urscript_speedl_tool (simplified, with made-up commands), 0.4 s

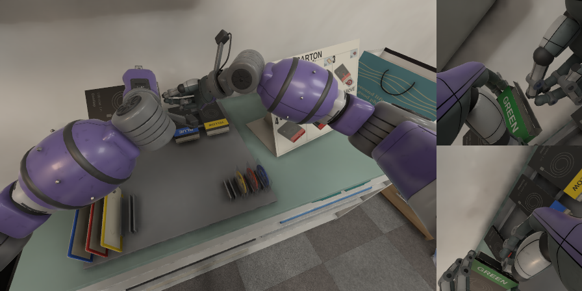R -136 268 403, -99 11 -12, 1 78 62, 0, tips 16 43 121, 23 54 124, 6 54 123, -10 40 62. L -186 267 390, -37 76 54, 16 62 -77, 80, tips 16 1 124, 24 -95 126, 6 -95 125, -10 -44 56. Base. Head -19 49. Camera 488, 0 76 65, 100 0 0

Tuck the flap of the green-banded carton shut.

right: speedl(in_tool([0.002, 0.002, 0.028, 0.01, -0.03, -0.02]), a=5)
right: rq_move(248)
right: set_thumb([-0.001, 0.001, 0.004])
right: set_index([0.001, -0.003, 0.002])
right: set_middle([0.000, -0.004, 0.002])
right: set_ring([0.000, 0.000, 0.006])
left: speedl(in_tool([0.000, 0.000, 0.000, 0.00, 0.00, 0.00]), a=5)
left: rq_move(81)
left: set_thumb([0.000, 0.000, 0.000])
left: set_index([0.000, 0.000, 0.000])
left: set_middle([0.000, 0.000, 0.000])
left: set_ring([0.000, 0.000, 0.000])
set_base([0.000, 0.000, 0.000])
set_head([0.00, 0.00])
